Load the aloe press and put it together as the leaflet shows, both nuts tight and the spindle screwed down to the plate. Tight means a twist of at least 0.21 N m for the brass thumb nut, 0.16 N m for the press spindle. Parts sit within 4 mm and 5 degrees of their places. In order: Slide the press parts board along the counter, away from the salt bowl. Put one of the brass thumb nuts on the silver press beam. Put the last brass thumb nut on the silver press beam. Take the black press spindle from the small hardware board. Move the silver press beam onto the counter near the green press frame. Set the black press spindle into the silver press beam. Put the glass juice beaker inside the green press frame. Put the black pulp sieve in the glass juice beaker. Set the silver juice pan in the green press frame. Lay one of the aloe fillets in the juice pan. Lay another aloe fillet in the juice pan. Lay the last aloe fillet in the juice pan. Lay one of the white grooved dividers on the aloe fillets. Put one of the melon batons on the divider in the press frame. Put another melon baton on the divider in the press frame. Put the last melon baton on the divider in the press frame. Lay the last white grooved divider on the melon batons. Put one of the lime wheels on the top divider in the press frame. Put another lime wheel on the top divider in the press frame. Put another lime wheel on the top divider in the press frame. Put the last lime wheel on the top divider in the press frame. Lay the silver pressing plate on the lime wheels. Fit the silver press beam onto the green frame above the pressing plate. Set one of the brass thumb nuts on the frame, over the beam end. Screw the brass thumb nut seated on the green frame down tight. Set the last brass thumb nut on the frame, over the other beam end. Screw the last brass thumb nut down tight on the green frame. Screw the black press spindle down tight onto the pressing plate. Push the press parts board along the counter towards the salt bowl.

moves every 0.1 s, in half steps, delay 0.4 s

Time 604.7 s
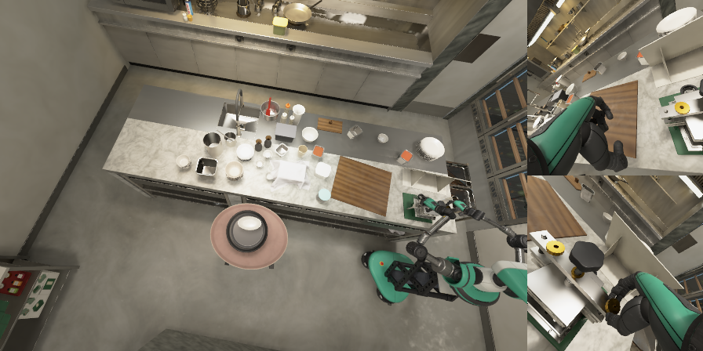C568 R903922360500600500497500600021t514528624i524564625m507565625r490541558l479541553e977883290 L830897357500600500522500402027t516482606i517424607m506457574r490460566l479461559e779877274

R504500501500544498500
R506500499498544498500t509533486i498489496m498478490r500501499
R504500497500488500500t511533486r500501500
R504500497500472502500
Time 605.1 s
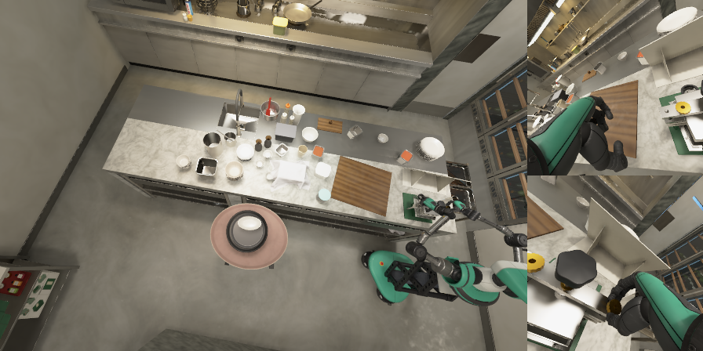C568 R902922360500600500527500596020t512529624i524562625m507567626r490542556l478541551e970881291 L829897357500600500522500402027t516482606i517424607m506457574r490460566l479461559e779877274

Rt513533486
hold
hold
R498500500500500500500
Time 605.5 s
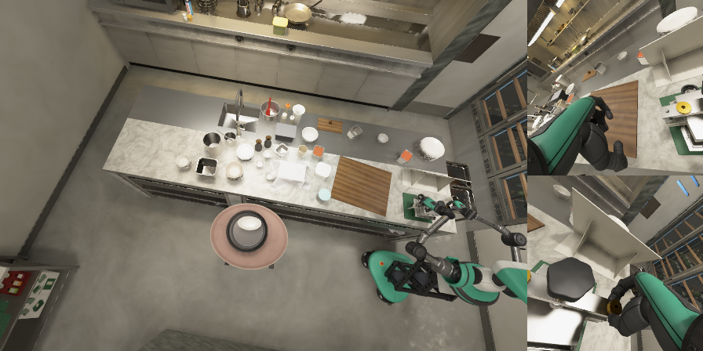C568 R901922360501600500540499592020t510529623i524561624m510567626r490543556l478541551e966880292 L829897357500600500522500402027t516482606i517424607m506457574r490460566l479461559e779877274

hold
Rt511533485m496478490
hold
Rt508524491i498492497m497484493
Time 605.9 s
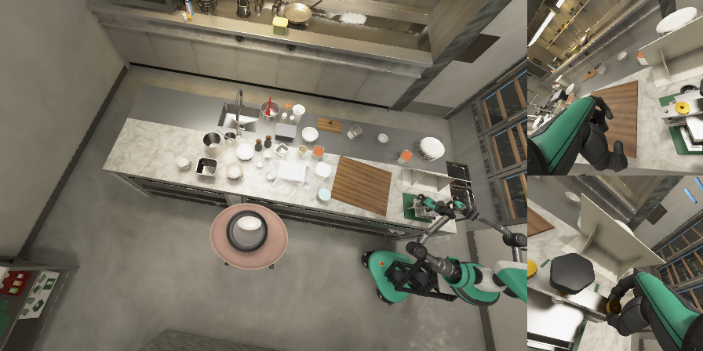C568 R902922360500600501532499595020t513529624i524562624m509567625r490543556l478542551e968881292 L829897357500600500522500402027t516482606i517424607m506457574r490460566l479461559e779877274

Rt498506499i500498500m500495499
Rt489489503i501504501m502502500
Rt489486504i501506502m501504501
Rt491487502i500505500m501503500
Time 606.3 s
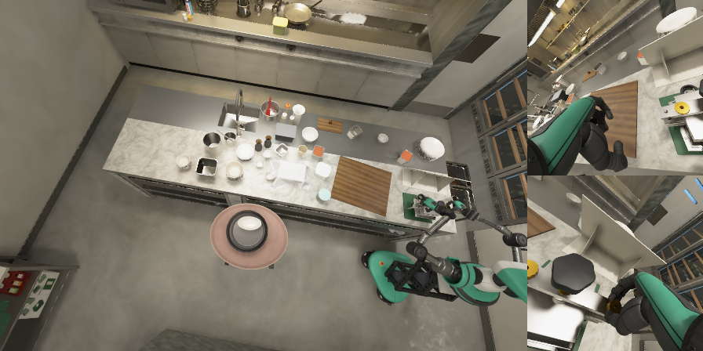C568 R901922360499600501531499595014t523534622i523561624m507566625r490543556l478542551e968881292 L829897357500600500522500402027t516482606i517424607m506457574r490460566l479461559e779877274

Rt494494500i500504500m501502500
Rt497492500i500507500m501505500r500499502l500499501
Rt499491501i500512501m499508500r500497503l500499503
Rt500494501i500508501m498505500r500498506
